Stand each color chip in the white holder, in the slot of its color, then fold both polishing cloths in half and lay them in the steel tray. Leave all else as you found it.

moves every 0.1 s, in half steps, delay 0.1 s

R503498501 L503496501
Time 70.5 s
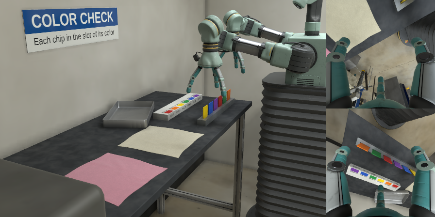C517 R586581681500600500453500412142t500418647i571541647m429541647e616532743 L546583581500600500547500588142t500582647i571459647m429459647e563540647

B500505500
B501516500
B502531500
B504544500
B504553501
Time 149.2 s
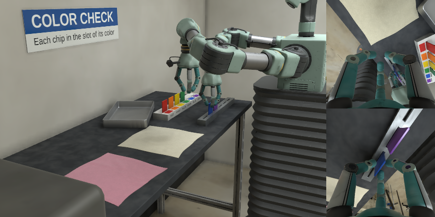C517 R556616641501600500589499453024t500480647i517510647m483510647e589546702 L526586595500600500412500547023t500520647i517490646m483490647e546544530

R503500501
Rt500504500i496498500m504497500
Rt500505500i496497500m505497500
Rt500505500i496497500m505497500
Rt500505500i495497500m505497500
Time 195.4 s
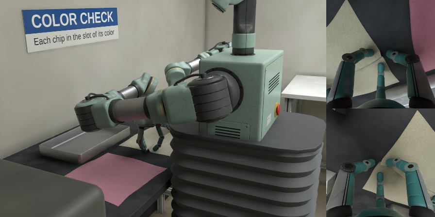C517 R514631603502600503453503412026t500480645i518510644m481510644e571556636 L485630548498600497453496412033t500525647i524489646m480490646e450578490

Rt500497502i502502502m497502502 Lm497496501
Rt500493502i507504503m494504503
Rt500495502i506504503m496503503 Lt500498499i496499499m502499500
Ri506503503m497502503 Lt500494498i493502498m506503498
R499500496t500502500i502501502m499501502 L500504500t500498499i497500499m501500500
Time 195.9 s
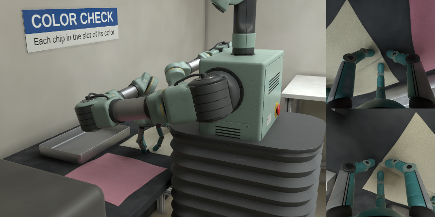C517 R514630603502600503453503412027t500477646i518510645m483510645e571556636 L485630548498600497453496412031t500523646i522489646m480489646e450578490

R499500496i499500500m500500501 L502502499t500496499i493502498m505502498
Ri501501501m498501501 Lt500501501i499498501m500499501
R499500496t500502500i498500500m502499500 L502500499t500498500i495501499m504501499
Rt500499500i502502501m498502501 Lt500501501i499499501m500499501
Rt500502499i498500499m502499499 Lt500499500i498500500m502500500
Rt500499500i502502501m498502501 Li499499501m500499501
Rt500503500i498500500m502500500 Lt500498500i498500500m501500500
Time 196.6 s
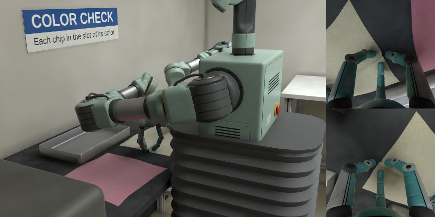C517 R513630603502600503453503412023t500479646i517509645m484509645e571556636 L485630549498600497453496412025t500521646i519491646m482491645e450578491

R501498494t500501501i500501502m500501502 L502500499t500495498i494502498m505502498
Rt500499500i501502501m499502501 Lt500500501i499499501m500499501
R500498493t500503499i496499499m504499499 L503500501t500499499i496500499m503501499
Rt500502500i499501501m501501501 Lt500500502i499499502m500499502
R499498496t500502500i498500500m502500500 Lt500499500i498499500m501500500
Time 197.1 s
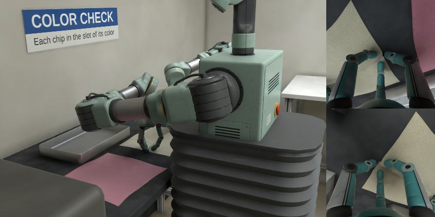C517 R513630602502600503453503412019t500482646i515508645m485508645e570556636 L485630549498600497453496412020t500518646i517492645m485492645e451578491

Rt500504499i495498498m506498498 Lt500496498i494502498m505502498
Rt500501500i500501500m501501500 Lt500499499i499499500m500499500
R499496496t500503499i496499499m504499499 L500498500t500497499i496501499m504501499
R498494494t500499500i501501501m499501501 L501494502t500502501i501499501m498498501
R497492492t500498501i502502502m496502502 L502492503t500499500i496501499m502501500
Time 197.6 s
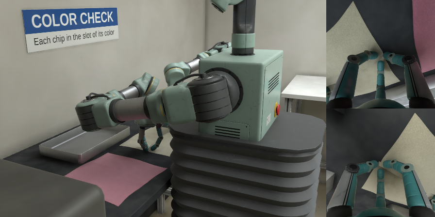C517 R513630602502600503453503412013t500484645i513507645m488507645e570556636 L485630549498600497453496412015t500515645i514493645m487493645e451578491

R497492492m496502502 L504492502t500495498i492503497m506504497
Lt500494497i491504496m508505496
Lt500503502i504498503m496498503
Lt500506503
Lt500506503i508496504m492495504
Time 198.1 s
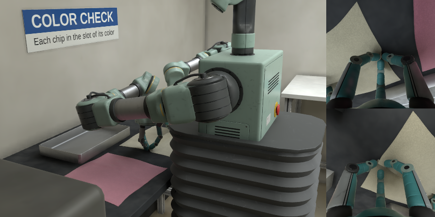C517 R512630602502600503453503412020t500482646i515509646m485509647e569555636 L485630550498600497453496412014t500516646i512493646m487493646e451578492

Li503498501m497498501
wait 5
R502496499t500503500i497498500m503498500 Lt500496500i497502500m504502500
R502494499503500501500t500505500i496497500m504497500 L501496497502498499500t500495500i495503500m505502500
Rm504497500 Lt500495500m505503500
Rt500505500i496497500m505497500 Lt500495500i495503500m505503500
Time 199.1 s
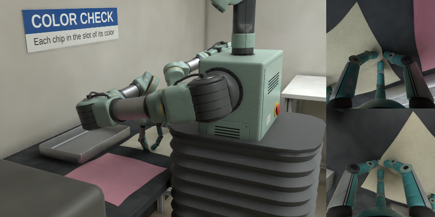C517 R512629602502600503453504412013t500486646i513507647m487507647e570555636 L486630550498600497453496412013t500514647i512493647m487493647e451578492

R501498497t500505500i496498500m505498500 L501498497500500500500t500495500i495503500m505503500
Ri495498500m505498500 Lt500495500i495503500m505503500
Rt500505500i495497500m505497500 Lt500494499i494503499m506503499
Rt500505500i495497500m505497500 Lt500494499i493504499m507504499
Rt500506500i494496499m505497500 Lt500493499i497502498m506503498
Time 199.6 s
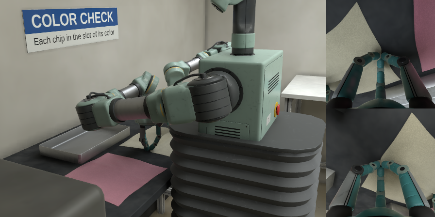C517 R513629602502600504453504412002t500491647i509505648m493504647e569555636 L485629550498600497453497412004t500509648i509495649m491495648e451578492

Rt500507499i498498498m506496499 Lt500497498i494503497
Rt500509498 Lt500493496i489507494m511506494
Rt500508496i491494496m507496496 Lt500490494i484509491m514508491
Rt500510494i486490493m511493493 Lt500488494i482510490m516509490
Rt500513492i482488490m514491490
